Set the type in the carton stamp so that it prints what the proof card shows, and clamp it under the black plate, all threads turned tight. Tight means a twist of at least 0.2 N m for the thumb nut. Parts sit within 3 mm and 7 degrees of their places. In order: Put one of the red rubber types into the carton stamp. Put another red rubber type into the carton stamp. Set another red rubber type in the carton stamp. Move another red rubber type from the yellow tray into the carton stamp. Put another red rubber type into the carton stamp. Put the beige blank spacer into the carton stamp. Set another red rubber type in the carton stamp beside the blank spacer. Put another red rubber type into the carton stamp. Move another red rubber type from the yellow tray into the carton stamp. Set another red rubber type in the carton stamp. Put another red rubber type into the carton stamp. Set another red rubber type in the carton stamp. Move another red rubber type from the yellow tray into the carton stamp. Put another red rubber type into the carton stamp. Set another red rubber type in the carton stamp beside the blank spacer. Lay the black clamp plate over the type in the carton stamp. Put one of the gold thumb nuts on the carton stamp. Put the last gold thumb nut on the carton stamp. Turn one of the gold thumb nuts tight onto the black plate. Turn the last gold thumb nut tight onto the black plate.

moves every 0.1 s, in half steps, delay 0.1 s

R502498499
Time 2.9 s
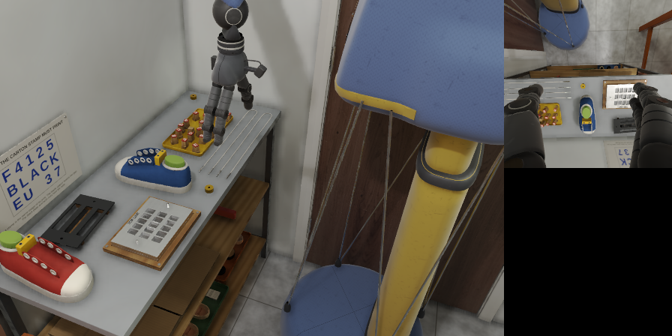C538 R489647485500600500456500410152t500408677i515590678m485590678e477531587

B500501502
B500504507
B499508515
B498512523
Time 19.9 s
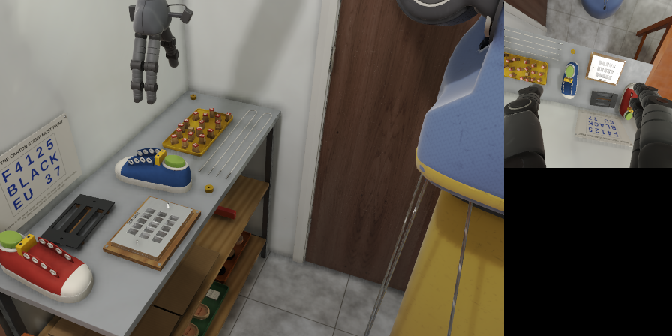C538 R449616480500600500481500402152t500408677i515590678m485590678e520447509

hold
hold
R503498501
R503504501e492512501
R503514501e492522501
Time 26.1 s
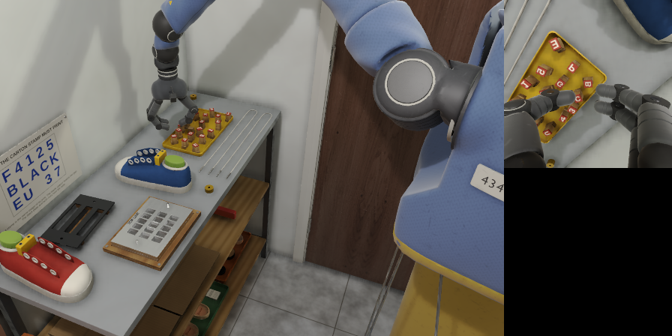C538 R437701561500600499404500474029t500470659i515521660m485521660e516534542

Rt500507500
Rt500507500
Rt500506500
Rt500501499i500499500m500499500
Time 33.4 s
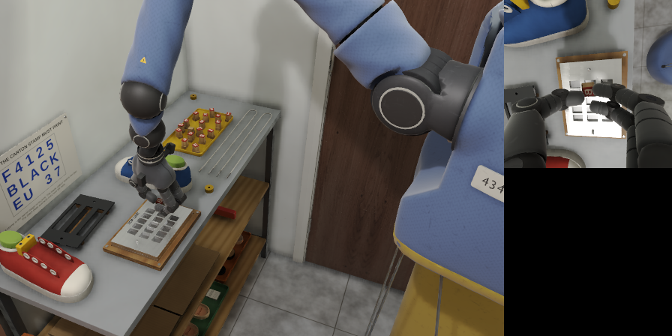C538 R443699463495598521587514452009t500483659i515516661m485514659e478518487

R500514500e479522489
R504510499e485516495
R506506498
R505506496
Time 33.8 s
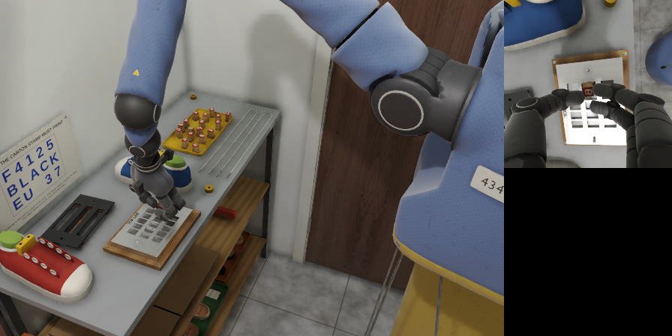C538 R443703463498597524586514450009t500483659i515516661m485514659e474521485

R503506497498500501500
R501506502489500498500
R501504508477500496500
R501506513472500494500i500497498
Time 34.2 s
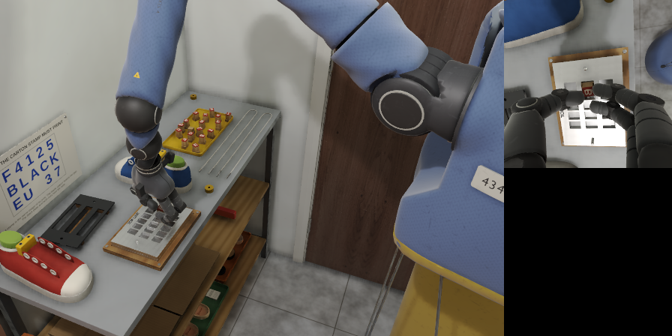C538 R443704462499598521586512450010t500483659i515516660m485514659e474523487

R502506512474500493500
R500502506481500496500t500503499m500499500
hold
hold
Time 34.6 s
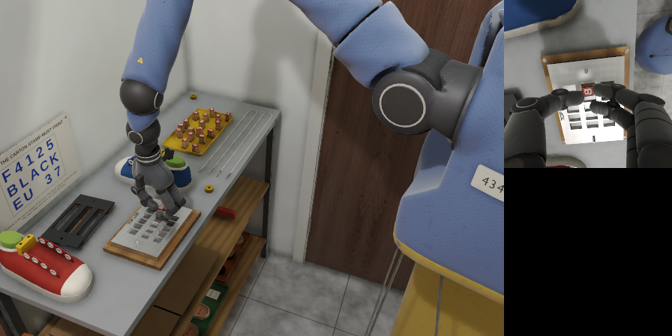C538 R442706464503600504586500449010t500483659i515516660m485514659e480523497

hold
Rt500502499i500497499
Rt500501500i500499500
Rt500499500i500501500m500501500
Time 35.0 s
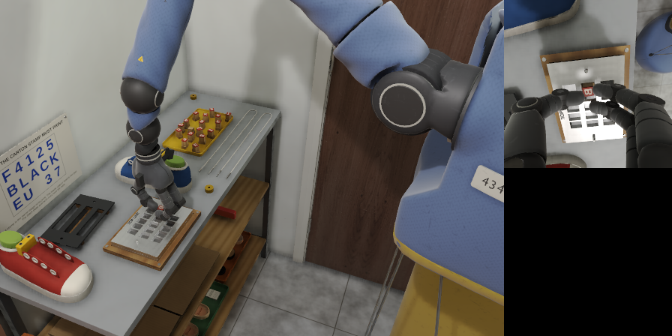C538 R442706463503600503586499449009t500483659i515516660m485513659e480523498

Rt500497500i500502500m500503500
Ri500503500
Ri500501500m500504501
R504496499t500500499i500499500m500502501
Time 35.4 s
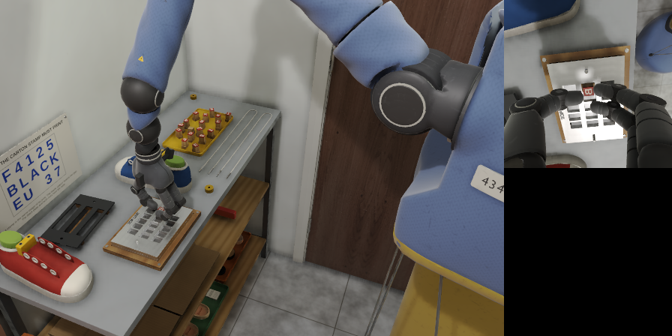C538 R442706464503600503586499449013t500481659i515518660m485515659e480523498

R504482500
R505464507t500501500
R507440525500498500500
R514426548e553440499
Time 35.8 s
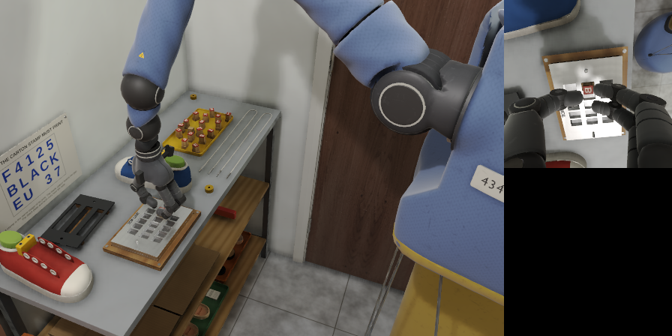C538 R443703464503600503586499449014t500481658i515517660m485517660e483520498

R523430581500496500500e562438506
R528444607500494500500e565450518
R530466623498494501500e555468526
R533488629498494501500
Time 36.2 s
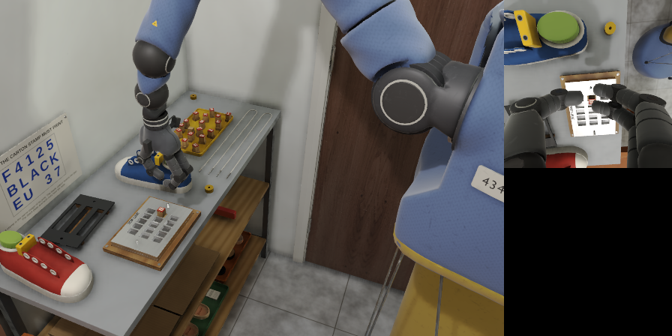C538 R447689480502600503587500451013t500481659i515517660m485517660e497506499

R533498631500494500500
R533500631500494500500
R533496631500494500500
R535496630500494500500
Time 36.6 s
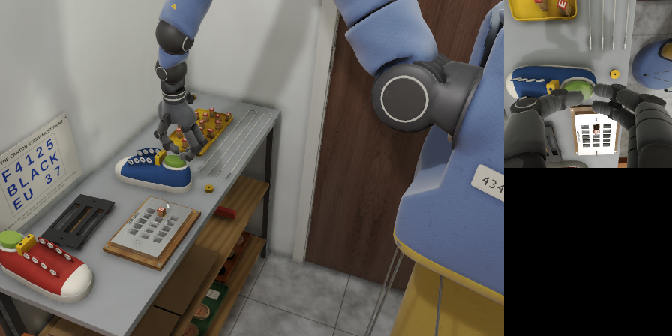C538 R453688507502600502589499455013t500481659i515517660m485517660e506503506

R533496631501494502500
R534498628501494502500
R533498629501494502500
R533498629500494500500
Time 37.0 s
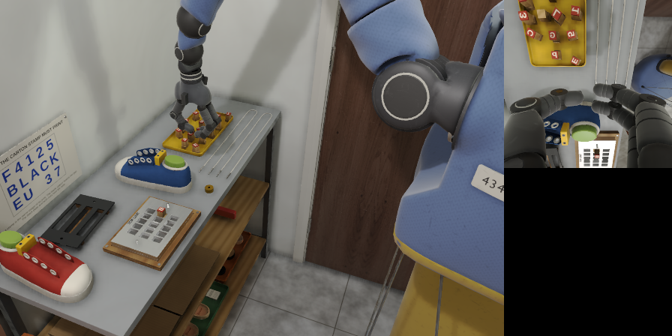C538 R461688535501600501591499460013t500481659i515517660m485517660e512503512

R532498627498494501500
R532498621501494502500
R529502609501496502500
R526508595501496502500
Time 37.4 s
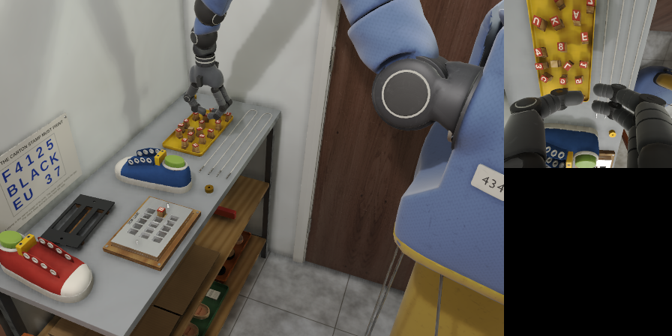C538 R467688559501600499593499463013t500481659i515517660m485517660e516507519

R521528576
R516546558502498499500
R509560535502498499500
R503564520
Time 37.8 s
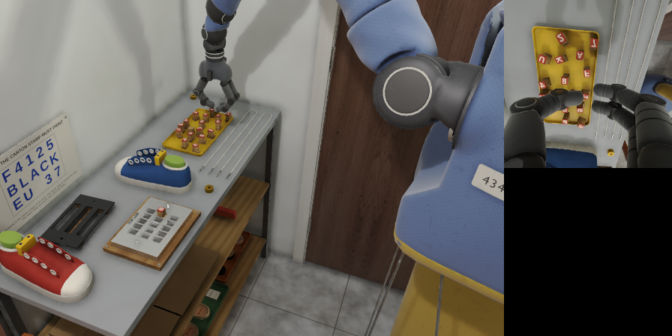C538 R472694580500600499594499466013t500481659i515517660m485517660e515515527

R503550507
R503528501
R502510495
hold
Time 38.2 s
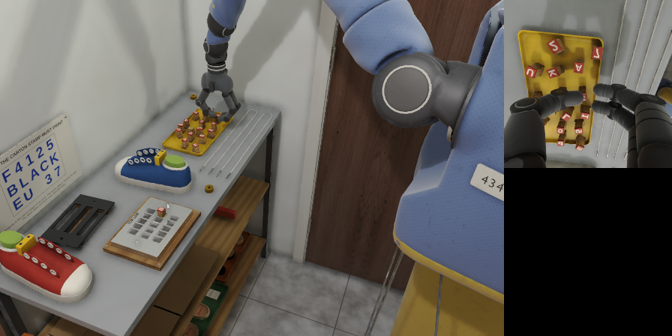C538 R473705583500600499594500467013t500481659i515517660m485517660e512524531

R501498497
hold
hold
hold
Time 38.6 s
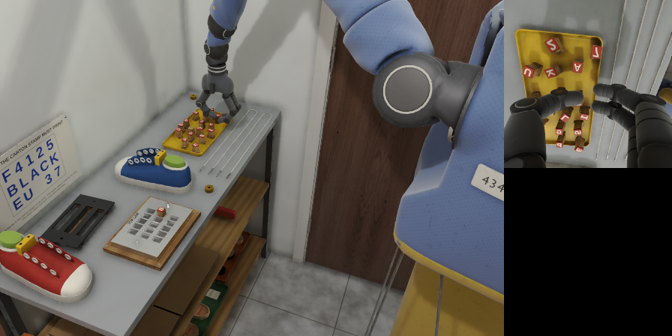C538 R473706583500600500594500467013t500481659i515517660m485517660e511524531

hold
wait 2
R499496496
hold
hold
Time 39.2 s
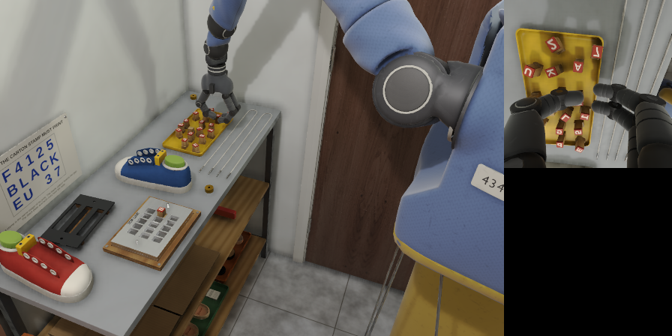C538 R473706583500600500594500467013t500481659i515517660m485517660e511524531

hold
R498494494496498501500
R494490490494498502500
R486490486489500504500
R480492482485500506500
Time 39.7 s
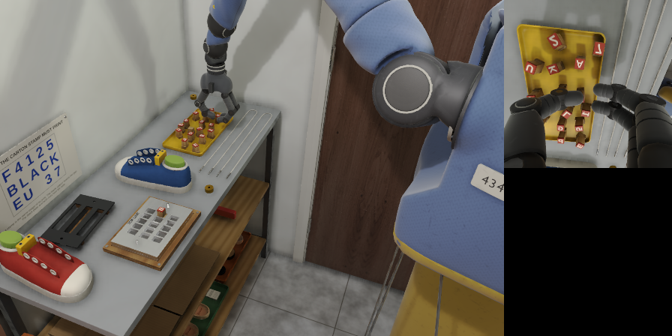C538 R472705581499600497595500467013t500481659i515517660m485517660e512524532

R480496482483498506500
R480496482483498506500
R486498486487498505500
R493496492
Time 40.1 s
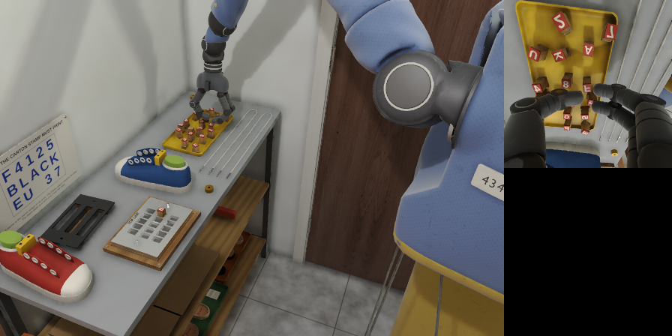C538 R467704578495599485595500468013t500481659i515517660m485517660e516526536

R498496494498500501500
hold
hold
hold
hold
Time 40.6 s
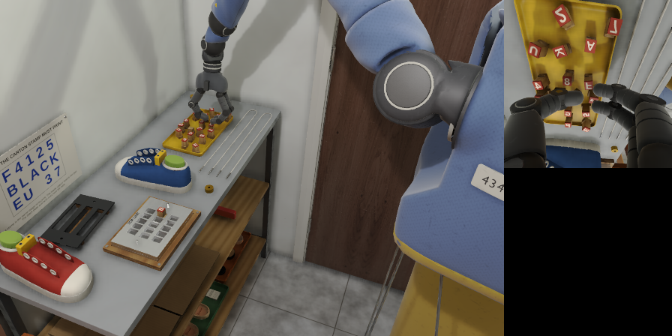C538 R466704577494598483595500468013t500481659i515517660m485517660e517527537

R501506497500498500500
R503516497500496500500
R504520499
R502516499
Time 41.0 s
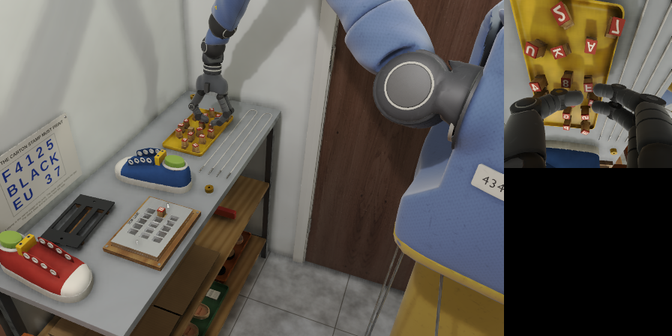C538 R467707577495598483595500470013t500481659i515517660m485517660e516528538

R500510496
R500504496t500503500i500497500m500497500
Rt500503498i500497499m500498499
Rt500506496i500494497m500495497
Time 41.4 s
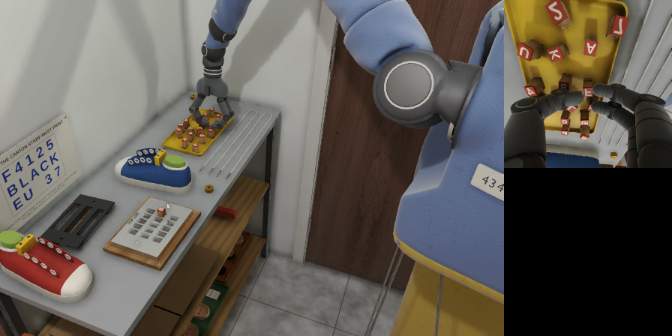C538 R467709577495598483595500470010t500483659i515516660m485516660e515530539

Rt500507496i500494497m500494497
R501494497
R501480497
R501464497t500505498i500492497
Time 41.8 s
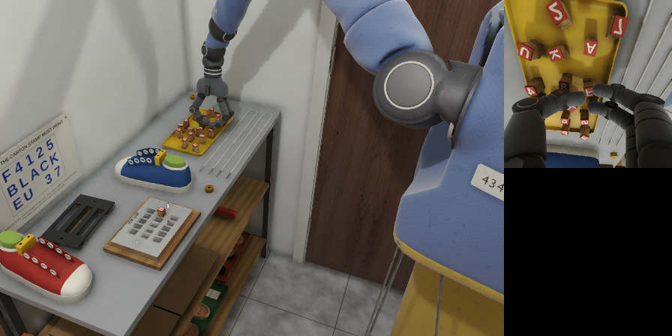C538 R467709577495598483595500470006t500485658i515516661m485510657e515530539

R500440494500502500500i500493497m500500501
R498424488500504500500t500504498i500494497m500501501
R491414467501514497500t500502499m500502501
R485416439500528496500t500501499i500495497m500502501
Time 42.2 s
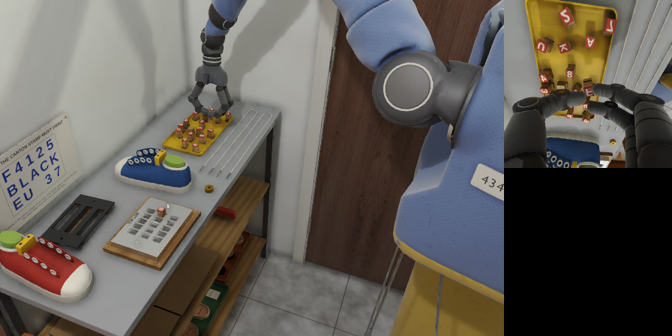C538 R466696576494598484595500468006t500485658i515516661m485510658e519522535

R473424408500542496500t500501500i500496498
R466436384500554494500m500502501
R464460373499558492500
R460482370499560492500m500501501
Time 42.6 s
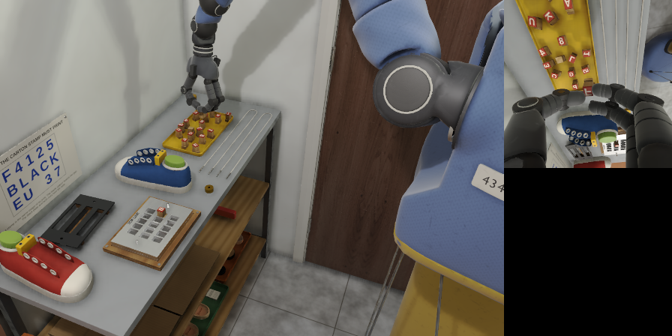C538 R460682555493599487578497438007t500484659i515515660m485512659e526508527

R460496370499560492500
R460498368497562493500
R462496367495562493500
R462496369495562493500i500498499
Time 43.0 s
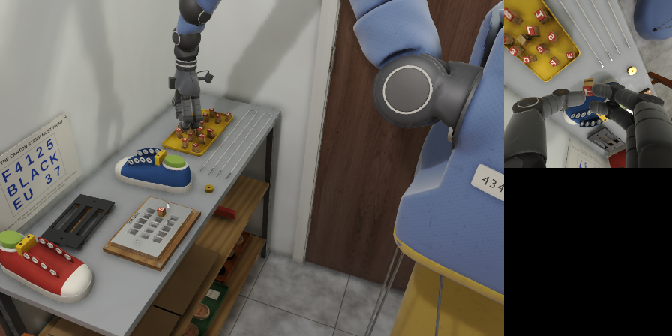C538 R451681528493599489543493410007t500484659i515515660m485513660e527505524

R463496371495560493500
R463496371493560494500
R464496373492560495500
R466498378492558495500
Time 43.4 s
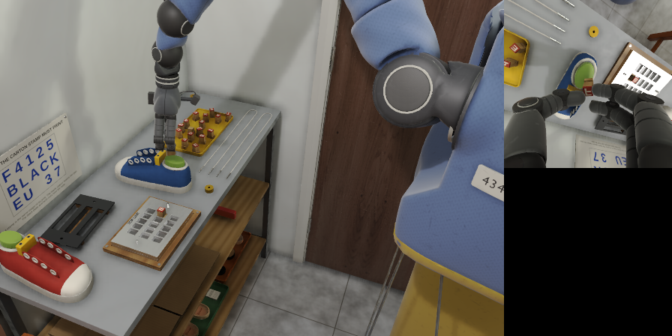C538 R443681500493599489499489401007t500484659i515515660m485513660e522509525

R470500389494552496500
R472504399495546498500e448540499
R477522419494538500500e446546499
R484540442496528500500e446554504
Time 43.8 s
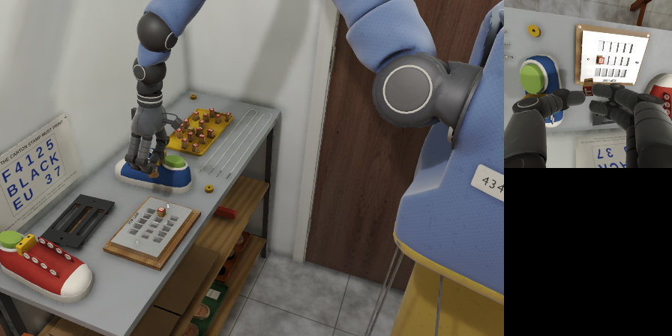C538 R435682478491599488463486408007t500484659i515515660m485513660e513516526

R492558462496518500500e444560505
R496562478498510501500e450556504
R500550489
R503530497
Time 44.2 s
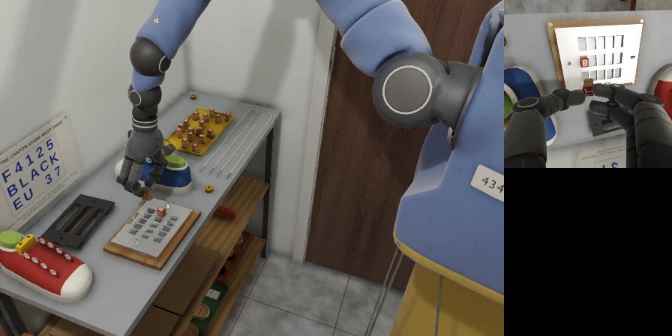C538 R433695470490599488452484414007t500484659i515515660m485513660e503526526

R504510499
hold
hold
R503498501500502500500
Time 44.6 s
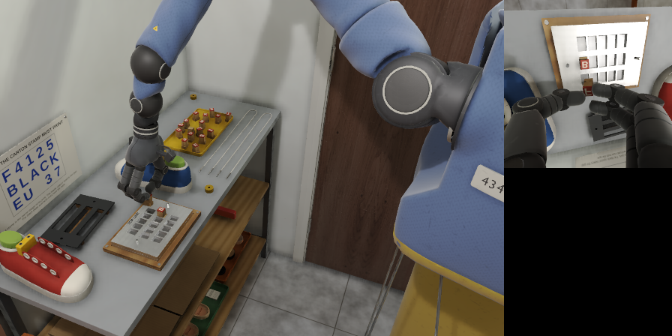C538 R433697470490599488452484414007t500484659i515515660m485513660e500529527

hold
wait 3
R503496501
hold
hold
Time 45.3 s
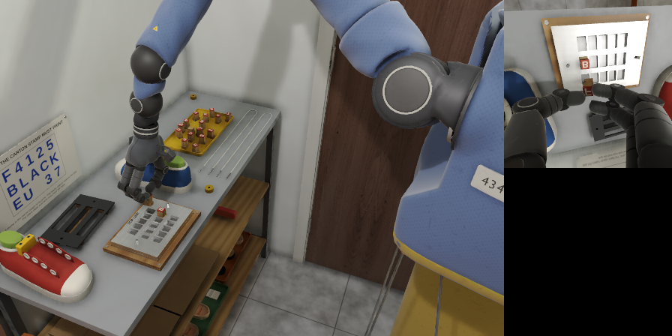C538 R433697470490599488451484414007t500484659i515515660m485513660e500529527

R504498500
hold
hold
R502496499
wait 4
R502498499502502495500
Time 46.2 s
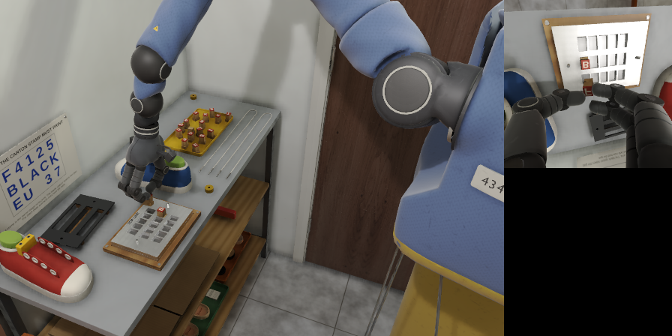C538 R433697470490599488451484414007t500484659i515515660m485513660e500529527

R501500497506504487500
R499502498507504484500
R499502498507504484500
R502508499505502490500
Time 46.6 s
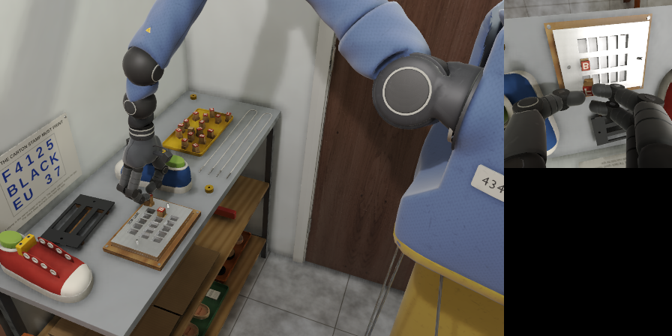C538 R433698470497600491448490415007t500484659i515515660m485513660e496531524

R502514499
R503514501
R503514501
R503510501
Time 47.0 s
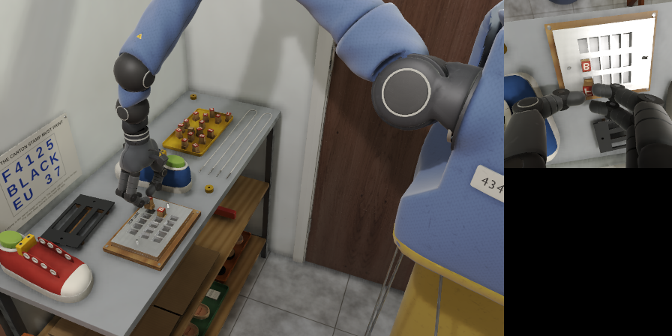C538 R433701470501600493447495415007t500484659i515515660m485513660e493534523

R501508504
R501506504
R501506504503500501500
R502504499512500504500
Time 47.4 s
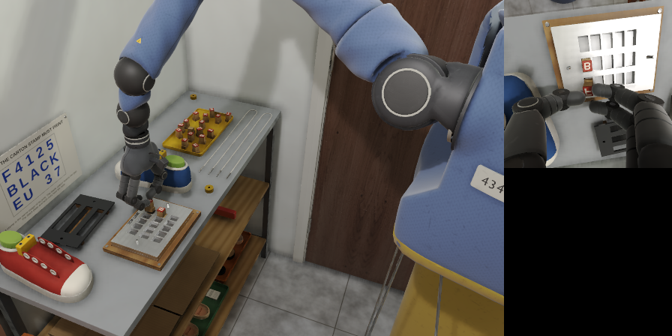C538 R433704470501600493447494415007t500484659i515515660m485513660e491535523

R503504492522500507500
R506504487526500507500
R506504487526500507500
R504502494517500506500
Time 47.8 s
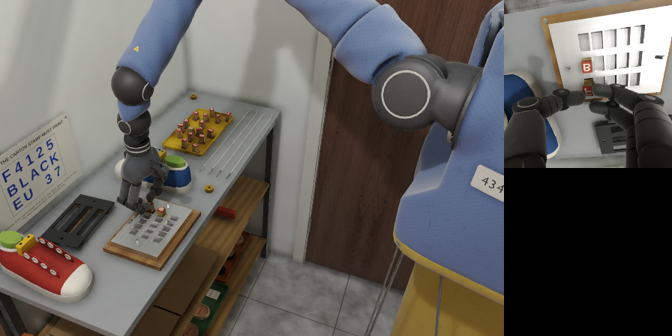C538 R433705470498600505447504415007t500484659i515515660m485513660e486537519

hold
hold
hold
Rt500501499i500499500
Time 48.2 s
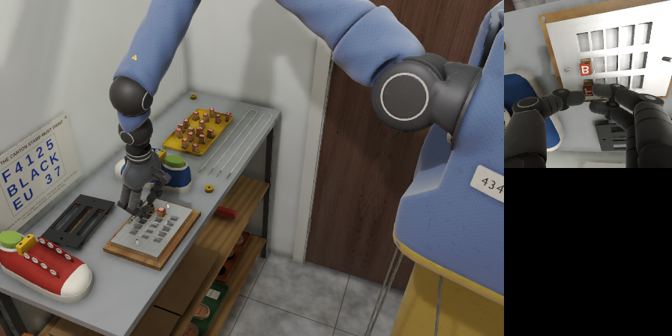C538 R433706469496599513447509415007t500484659i515515660m485513660e483539517

Rt500500499i500500501
Rt500498500i500502500m500502500
R502496499t500497500i500503499m500503500
Ri500502499m500503500
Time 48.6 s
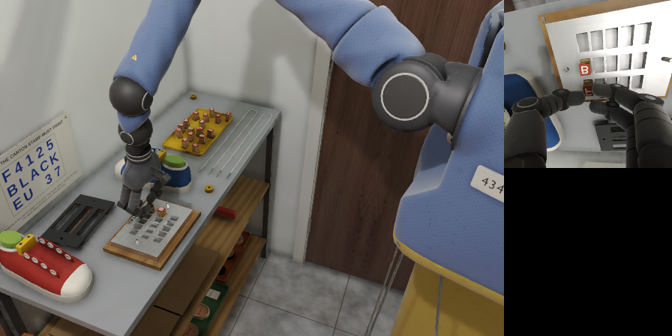C538 R433706469496599513447509415008t500484659i515515661m485513660e483539517

Ri500501500m500503500
R503488501
R504474500
R507452512
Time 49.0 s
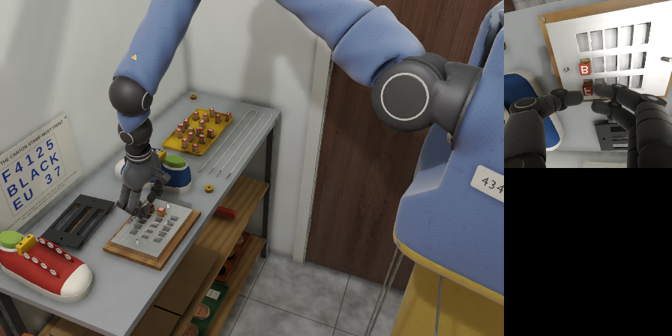C538 R433706469496599513447509415013t500481659i515517660m485516660e483539517

R512432532499498498500
R519422561497496499500
R529424592497492497500
R534440616495490498500
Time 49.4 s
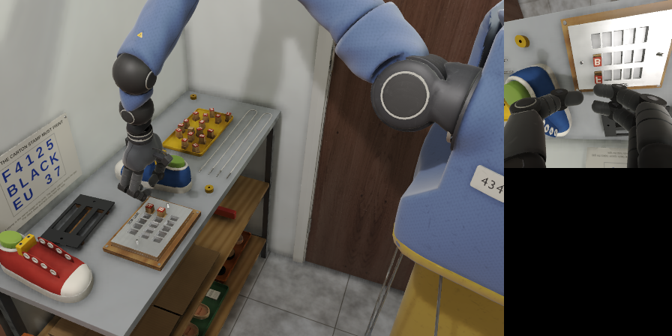C538 R435693476496599512449509415013t500481659i515517660m485517660e493527518

R534468628495490498500
R536488632495492498500
R534496633495492498500e554480524
R537498629495490498500
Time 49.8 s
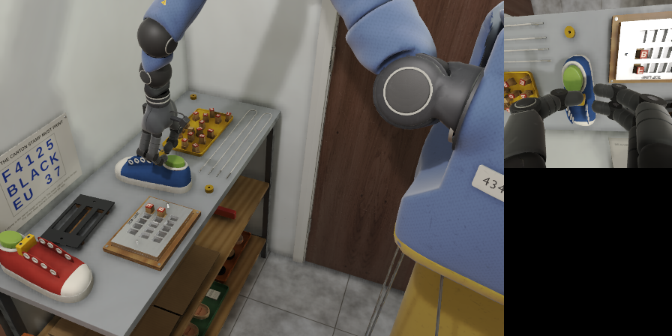C538 R442685502496600508455506411013t500481659i515517660m485517660e512515524

R538498631495490498500
R537496629495490498500
R536496627497490497500
R533502618497490497500
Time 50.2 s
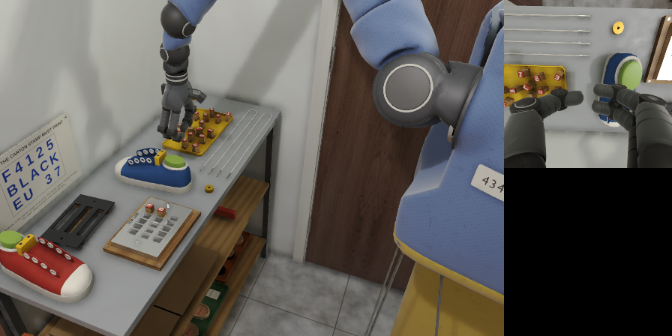C538 R450685530498600503462502408013t500481659i515517660m485517660e524512529

R530508606497492499500
R526524589497494499500
R521544571499494498500
R512560549
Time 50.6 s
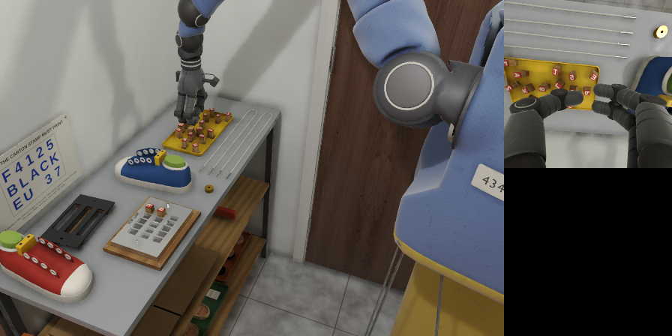C538 R457688553499600500468500405013t500481659i515517660m485517660e528514534

R508568531502498499500
R506560515
R503540503
R502518499
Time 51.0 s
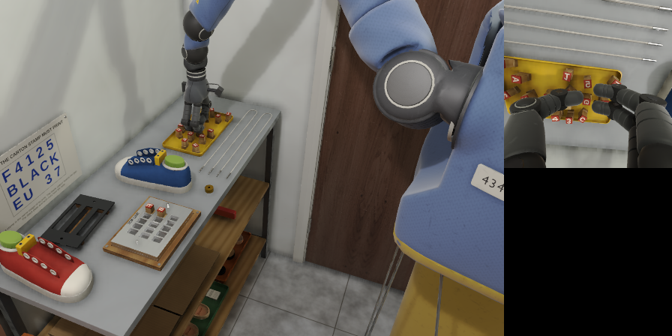C538 R459702561500600499470499405013t500481659i515517660m485517660e523524539

R501506497
R501498497500500500500
hold
hold
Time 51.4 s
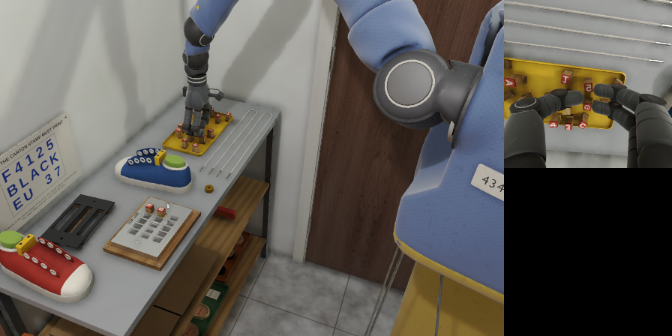C538 R459705561500600500470500405013t500481659i515517660m485517660e522526539

hold
R501498497
hold
R499498496
R499498496
hold
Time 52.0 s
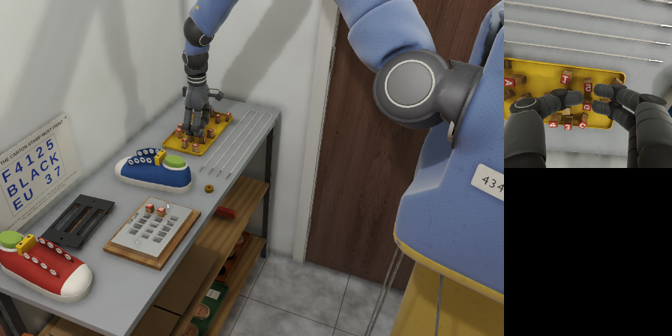C538 R459705561500600500470500405013t500481659i515517660m485517660e521526539

hold
R501506497
R501514497500498500500
R501518497
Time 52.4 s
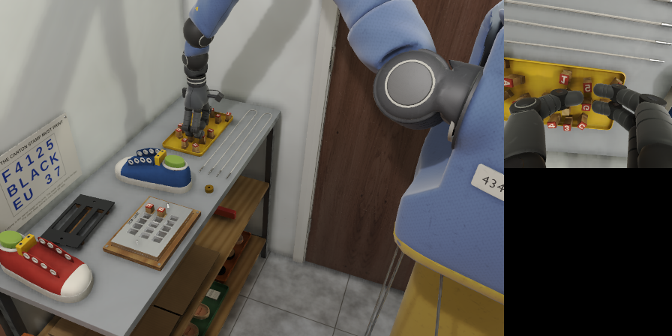C538 R459706561500600500470500405013t500481659i515517660m485517660e521527539

R502514499
R501510497
R501504497t500503500i500496500m500496501
Rt500503498i500498499m500498499
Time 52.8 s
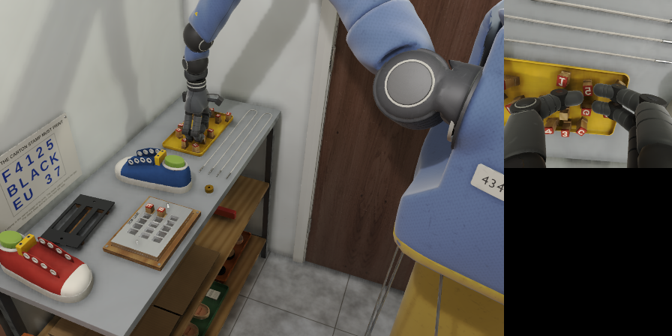C538 R459709561500600499471500404013t500481659i515517660m485517660e519529540

Rt500503500i500497500m500498500
Rt500503499i500498499m500498499
Rt500505497i500495498m500496498
R501498497t500506496m500495498
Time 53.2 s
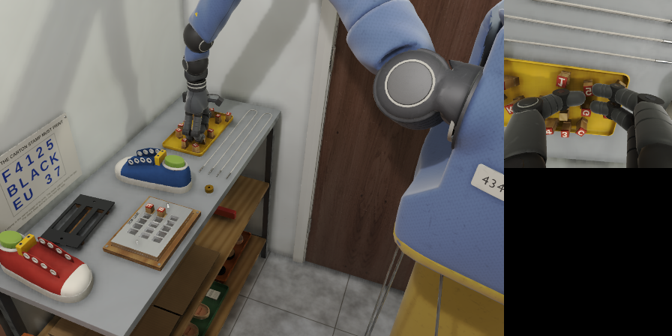C538 R459710561500600500471500404008t500484658i515515660m485514659e519529540

R501494497t500505497m500497499
R501480497
R501462497t500503499
R502440495500498500500i500495497m500501500
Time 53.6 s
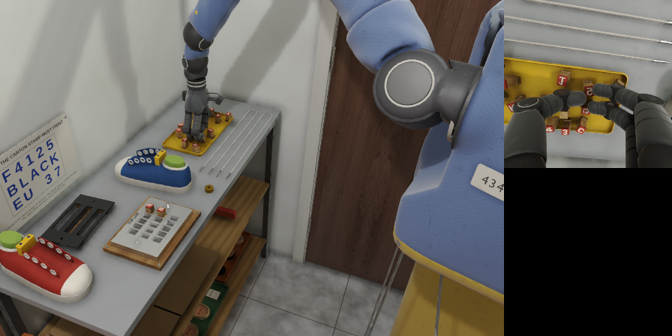C538 R459707561500600500471500404005t500486657i515516661m485510658e520528540

R499422487500492500500t500502500i500496498m500501501
R493412464502474499500t500501500m500502501
R486414435504452499500
R475426402506430498500t500500499i500497499m500502501
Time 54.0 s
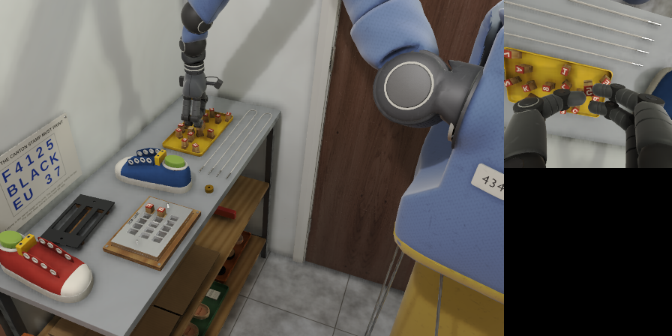C538 R458691556500600501484501401006t500485659i515516660m485512659e524517534

R470438377506412498500i500498499
R467462365507402497500
R468484362508400499500t500501500
R469496364506400500500i500498499
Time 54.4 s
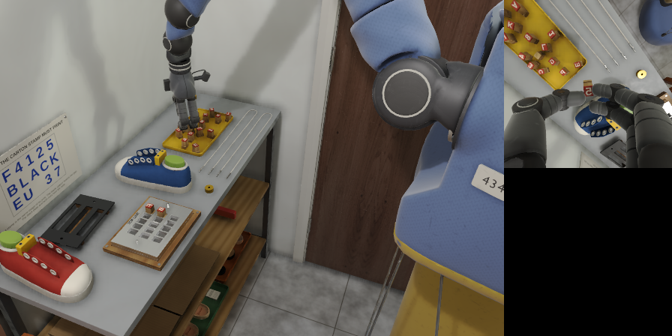C538 R451681530500600506547506412007t500484658i515515660m485513659e518503517

R472496365505400502500
R472496365504400505500t500502499i500497499m500499500
R472496365502400506500
R472496365503400507500
